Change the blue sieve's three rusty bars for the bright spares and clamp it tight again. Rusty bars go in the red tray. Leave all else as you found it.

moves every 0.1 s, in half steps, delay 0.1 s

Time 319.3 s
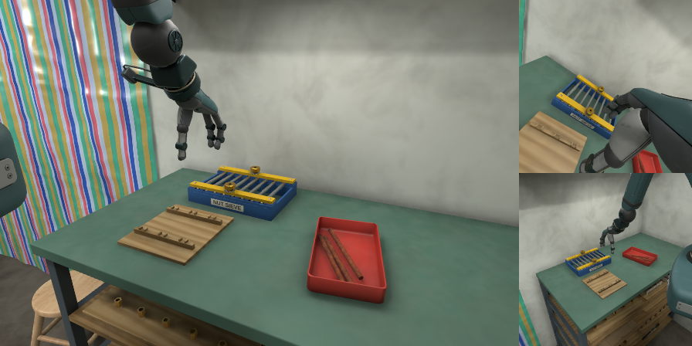C521 R468549412492600505555500584083t515498624i524595625m506596625e442419346

done
